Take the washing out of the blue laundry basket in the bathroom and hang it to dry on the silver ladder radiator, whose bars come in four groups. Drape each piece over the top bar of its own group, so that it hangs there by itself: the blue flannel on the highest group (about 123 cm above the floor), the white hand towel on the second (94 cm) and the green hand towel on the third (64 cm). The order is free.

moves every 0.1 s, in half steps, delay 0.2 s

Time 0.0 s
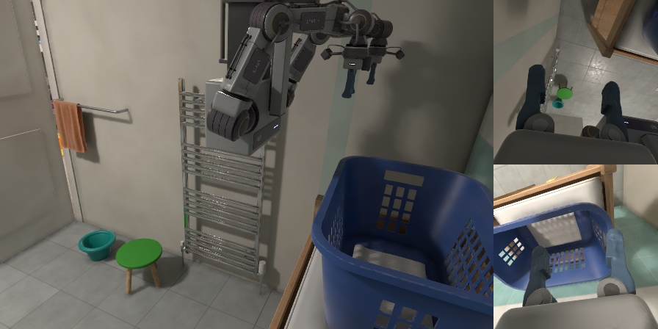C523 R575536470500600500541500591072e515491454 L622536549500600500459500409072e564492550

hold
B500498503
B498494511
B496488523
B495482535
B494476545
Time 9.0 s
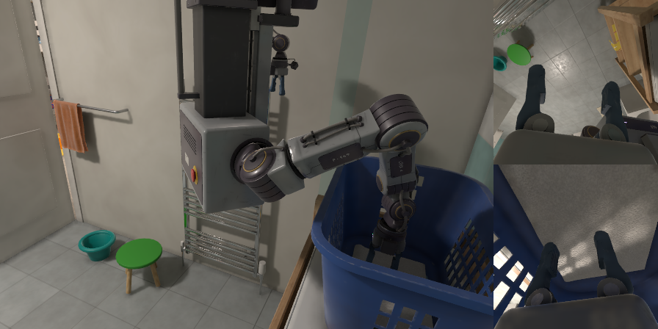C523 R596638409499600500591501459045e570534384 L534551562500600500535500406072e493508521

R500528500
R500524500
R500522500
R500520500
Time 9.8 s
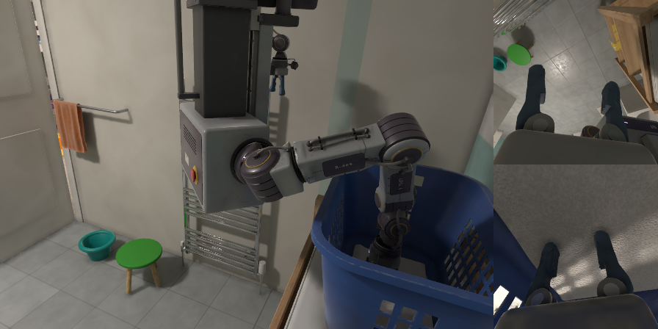C523 R595649409499600500591501459045e574542386 L534551562500600500535500406072e493508521

R500504500
R500508500
hold
hold
hold
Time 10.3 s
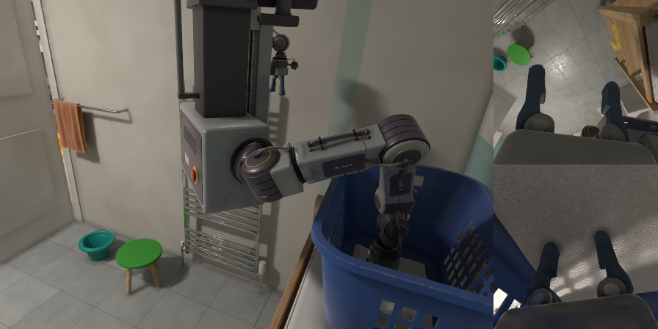C523 R595650409499600500591501459045e574543386 L534551562500600500535500406072e493508521

R500506500
R500508500
R498508500
R498508500
R498508500500500500500
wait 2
R500504500
R500500500500500500490
R500498500500500500490
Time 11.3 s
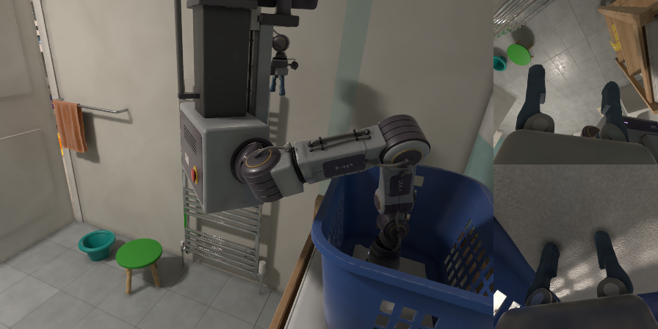C523 R596651409500600500591500459045e575543387 L535551562500600500535500406072e493508521

R498500500500500500490
R498500500500500500490
R498500500500500500490
R500500500500500500490
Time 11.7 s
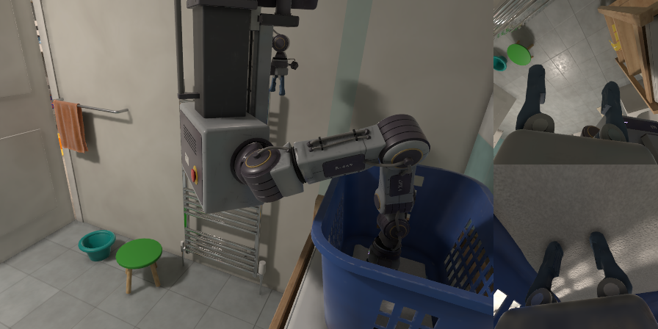C523 R596650409500600500591500459034e574543387 L534551562500600500535500406072e493508521

hold
R500500500500500500497
hold
hold
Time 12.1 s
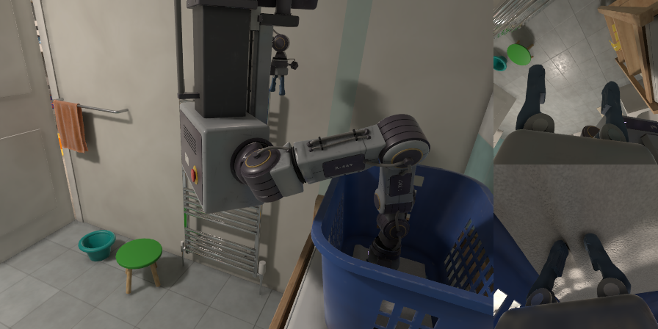C523 R595650409500600500591500459020e574543386 L534551562500600500535500406072e493508521

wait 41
R500498500
R500496500
hold
R500498500500500500482
hold
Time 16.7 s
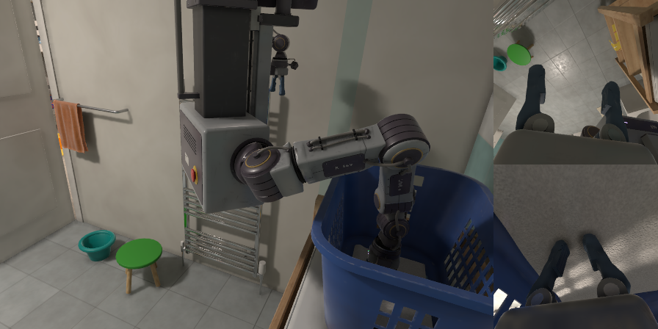C523 R595650409500600500591500459018e574543386 L534551562500600500535500406072e493508521

R500498500
hold
hold
hold
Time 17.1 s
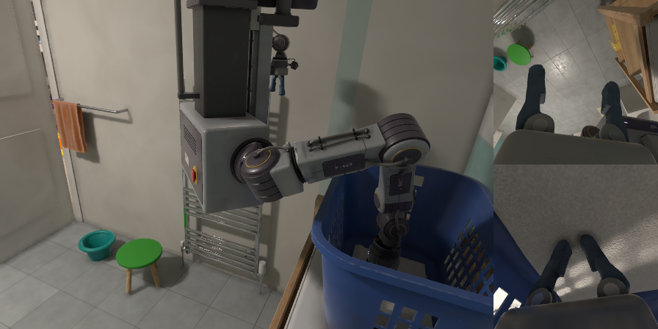C523 R595650409500600500591500459008e574542386 L534551562500600500535500406072e493508521

hold
hold
R500494500
R500486500
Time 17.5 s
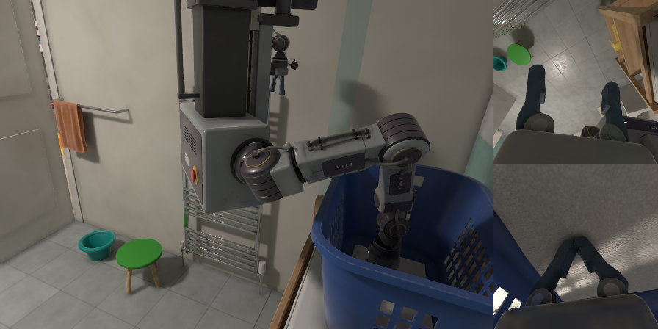C523 R595650409500600500591500459000e574542386 L534551562500600500535500406072e493508521

R500482500
R502482500500500500540
R500488500500500500540
R500494500500500500540
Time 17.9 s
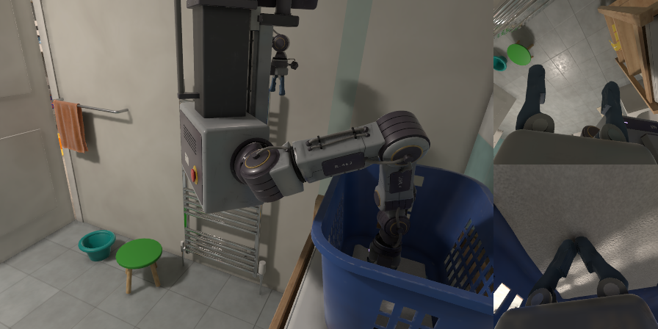C523 R595648409500600500591500459000e573541386 L534551562500600500535500406072e493508521

R500498500500500502539
hold
R500500500500500500500
hold
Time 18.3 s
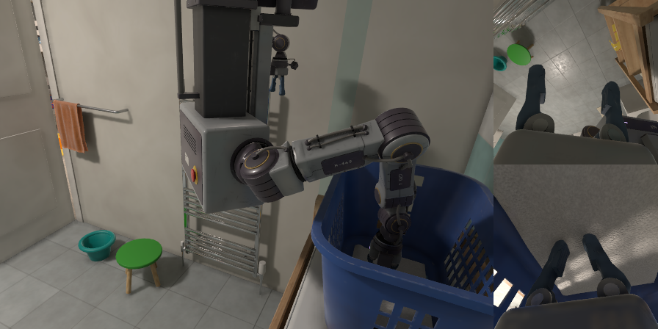C523 R595646409500600500591500459023e573540386 L534551562500600500535500406072e493508521

hold
hold
hold
R500506500
R500514500
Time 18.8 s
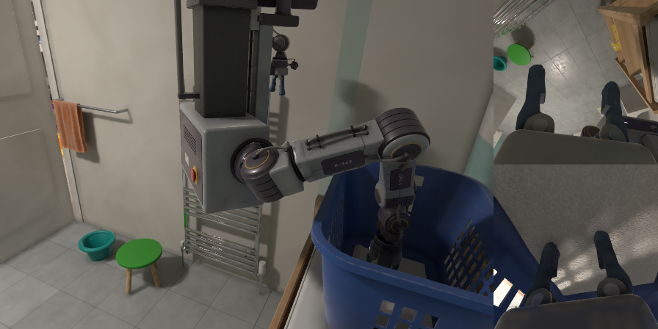C523 R595646409500600500591500459045e573540386 L534551562500600500535500406072e493508521

R500520500
R500520500
hold
R500506500
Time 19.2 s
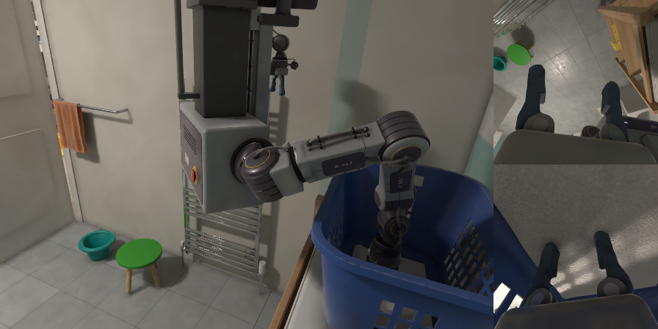C523 R595649409500600500591500459045e574541386 L534551562500600500535500406072e493508521

hold
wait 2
R500502500
R500506500500500500475
hold
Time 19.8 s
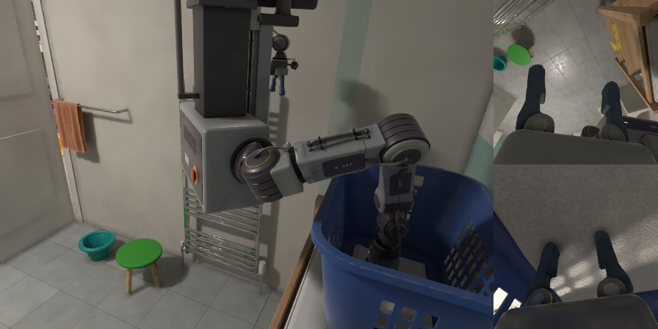C523 R595650409500600500591500459045e574543386 L534551562500600500535500406072e493508521

hold
hold
hold
hold
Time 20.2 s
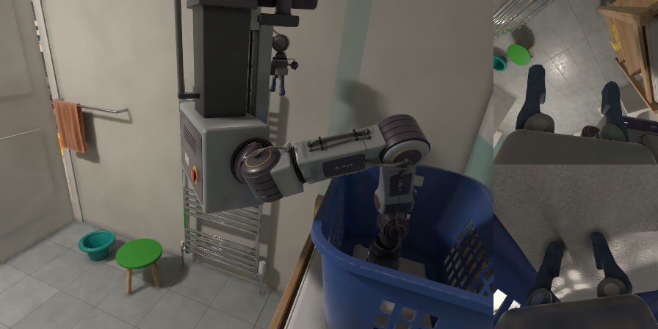C523 R595650409500600500591500459030e574543386 L534551562500600500535500406072e493508521

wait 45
R500498500
R500496500
hold
R500498500500500500490
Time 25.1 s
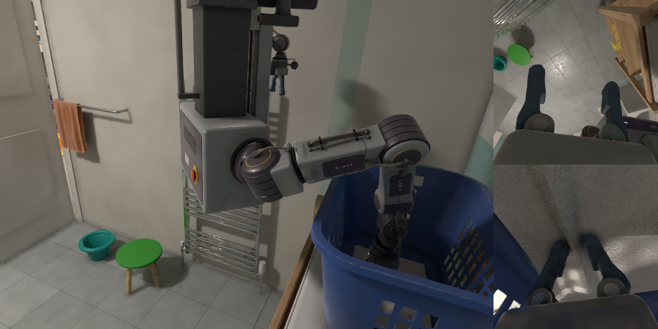C523 R595650409500600500591500459020e574543386 L534551562500600500535500406072e493508521

R500498500500500500480
hold
hold
hold
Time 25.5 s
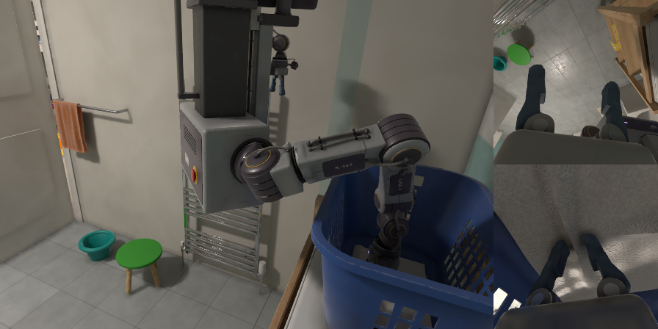C523 R595650409500600500591500459015e574543386 L534551562500600500535500406072e493508521

hold
hold
hold
hold
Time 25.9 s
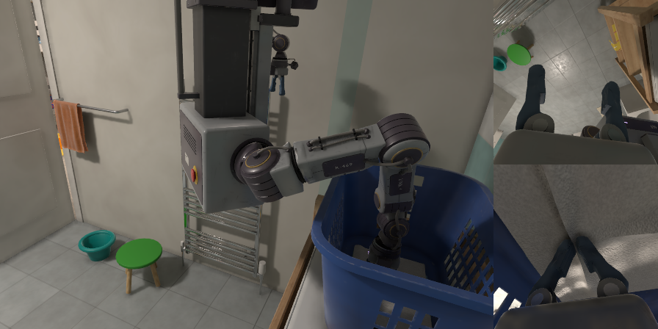C523 R595650409500600500591500459002e574542386 L534551562500600500535500406072e493508521

R500498500
R502486500
R502470500501498496500
R504440499499494492500
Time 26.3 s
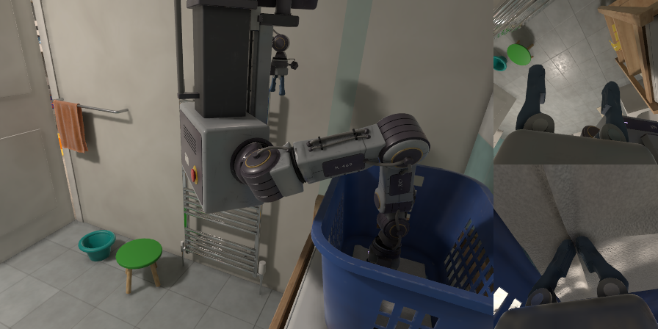C523 R595650409500600500591500459001e574542386 L534551562500600500535500406072e493508521

R506414497500492488500
R508390497498490486500
R508376499498488484500
R510370501498486482500
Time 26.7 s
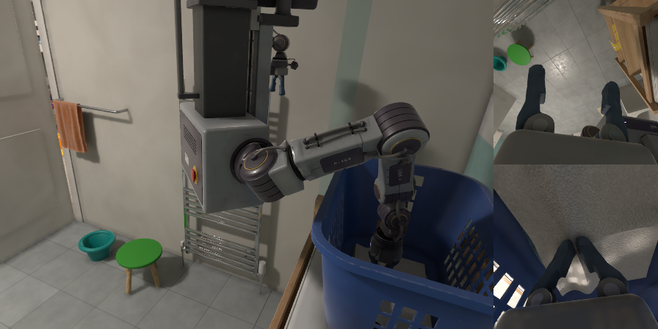C523 R596641408504600500592496462001e571535384 L534551562500600500535500406072e493508521

R511368506499486480500
R513368510499484478500
R514368516497482475500
R513368522498480473500
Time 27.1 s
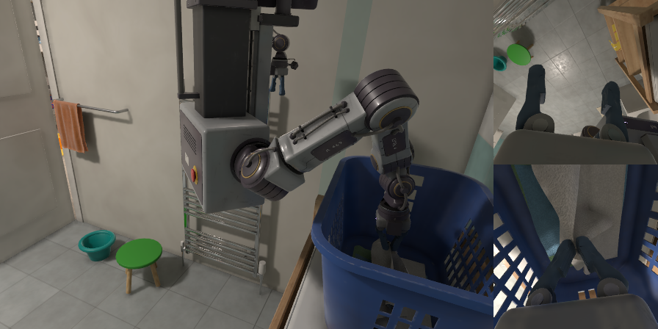C523 R597621408514599500594487468001e558521380 L534551562500600500535500406072e493508521

R515368526498480471500
R516368532498480469500e444476478
R517370537498478469500e473500460
R519370539498478467500e494514457
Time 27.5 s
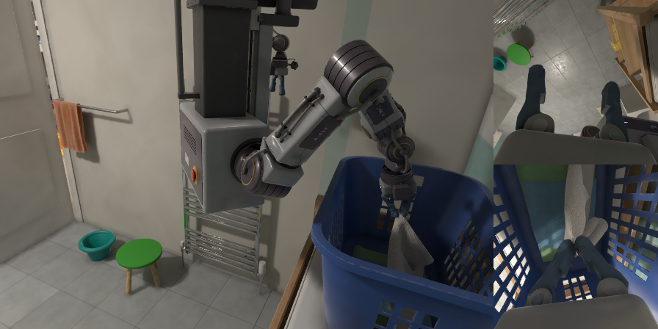C523 R600598411529596502594472478001e544511378 L534551562500600500535500406072e493508521

R519370539498478467500e500514470
R519368541499478466500e500506486
R519368541499476466500e496500497
R519368541499476466500e495494507
